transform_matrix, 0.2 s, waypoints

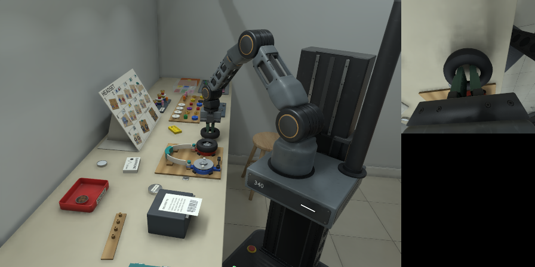R -47 -457 43, 0 1 -100, -58 81 1, 11. Base. Camera 898 312 621, -67 -59 -44, -67 74 3
matrix: -0.812 -0.583 -0.001 -0.047 -0.583 0.812 0.008 -0.457 -0.004 0.007 -1.000 0.043; gripper: 0.011
base: 0.000 0.000 0.000

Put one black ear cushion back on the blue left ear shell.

matrix: -0.810 -0.587 -0.005 -0.028 -0.587 0.810 0.001 -0.444 0.003 0.004 -1.000 0.075; gripper: 0.012
base: 0.000 0.000 0.001
